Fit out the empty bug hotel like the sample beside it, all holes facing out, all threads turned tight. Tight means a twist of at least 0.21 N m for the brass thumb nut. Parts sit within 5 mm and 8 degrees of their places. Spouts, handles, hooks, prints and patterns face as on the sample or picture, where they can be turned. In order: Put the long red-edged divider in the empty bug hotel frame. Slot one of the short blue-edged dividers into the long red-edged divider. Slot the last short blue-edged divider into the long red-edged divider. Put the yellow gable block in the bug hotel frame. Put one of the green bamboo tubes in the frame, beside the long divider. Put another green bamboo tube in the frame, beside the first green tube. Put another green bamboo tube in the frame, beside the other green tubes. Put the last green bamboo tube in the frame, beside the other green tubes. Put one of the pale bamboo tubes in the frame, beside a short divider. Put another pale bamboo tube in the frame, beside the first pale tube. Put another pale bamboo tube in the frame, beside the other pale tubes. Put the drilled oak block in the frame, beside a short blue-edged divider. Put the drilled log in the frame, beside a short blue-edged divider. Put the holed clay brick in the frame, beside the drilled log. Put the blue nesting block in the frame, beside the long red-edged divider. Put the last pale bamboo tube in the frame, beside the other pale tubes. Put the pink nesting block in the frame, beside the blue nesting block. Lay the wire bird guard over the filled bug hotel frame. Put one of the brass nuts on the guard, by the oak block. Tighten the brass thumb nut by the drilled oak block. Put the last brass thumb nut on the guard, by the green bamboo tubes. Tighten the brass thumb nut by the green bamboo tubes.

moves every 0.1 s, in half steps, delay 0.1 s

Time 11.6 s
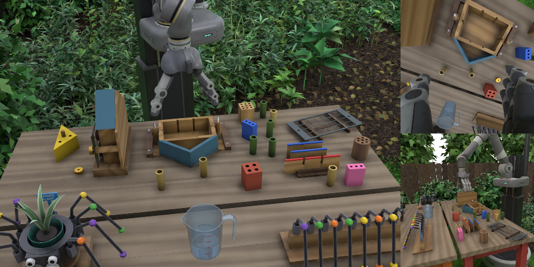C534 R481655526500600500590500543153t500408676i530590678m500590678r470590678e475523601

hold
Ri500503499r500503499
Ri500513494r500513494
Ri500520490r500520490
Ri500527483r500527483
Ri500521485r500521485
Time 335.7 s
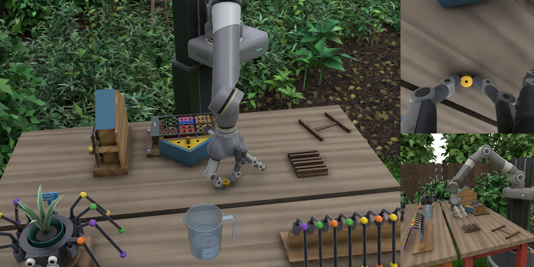C534 R511711502500600500583500556023t500474676i530621660m500520679r470621660e515573572

Rt500513495i500495504m500478490r500495504
Ri500492506m500479491r500492506
R500498500t500514495i500492506m500479491r500492506
R497486502i500492506r500492506
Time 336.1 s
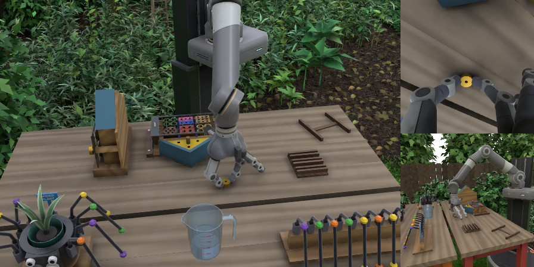C534 R511711502500600500583500556021t500475675i530613666m500519678r470614666e515573572

R493472507500502500500i500492505r500492505
R485462517i500495503r500495503
R473458528500502500500
R454454542500506500500i500496502r500495502
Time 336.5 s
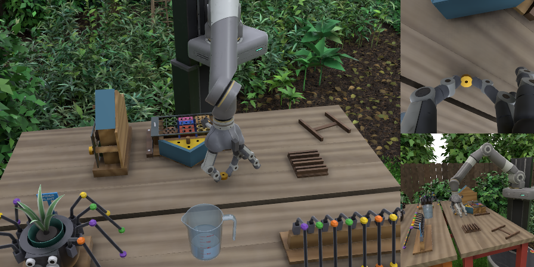C534 R508704505500600500584500555020t500475675i530606671m500519678r470606671e514567577

R439450557500508500500e481448548
R435448564500508500500i500495503r500494503
R433448566502508499500i500495502r500493503
R431454567502508499500
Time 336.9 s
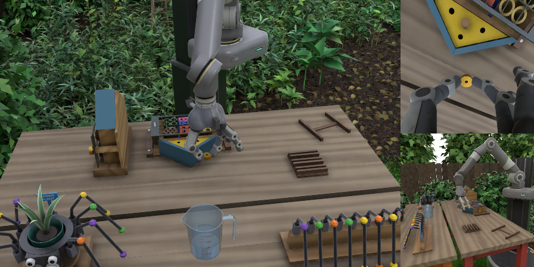C534 R494692519500600499587500549020t500475675i530601674m500519678r470599674e508555589

R428462569503508501500
R427472572503508501500i500496502r500498501
R427482572500510500500
R425488571500510500500
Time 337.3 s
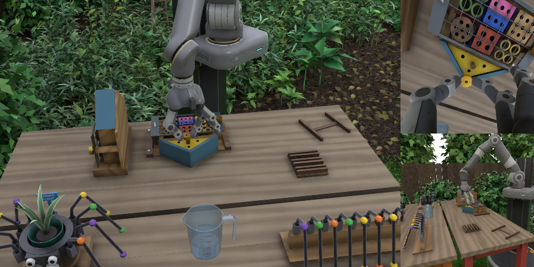C534 R477686534500600499590500543020t500475675i530596676m500519678r470595676e503548601

R423490572503510501500
R422492575503510501500
R426494573500508500500
R440496558500506500500
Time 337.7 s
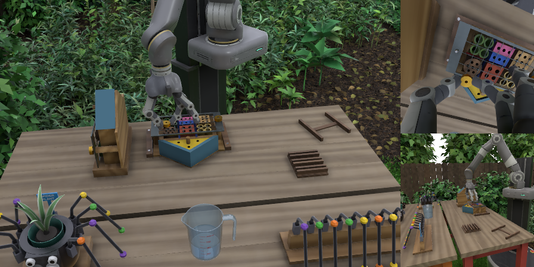C534 R460684551501600499593500537020t500475675i530595676m500519678r470595676e497544609

R458502542501506502500
R472508526
R480512518
R489508509502502499500
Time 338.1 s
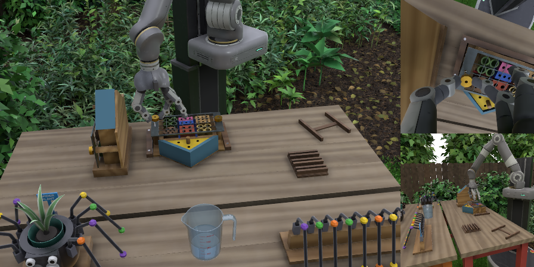C534 R453686558500600499594500534020t500475675i530595676m500519678r470595676e494544611

hold
hold
hold
R501504502
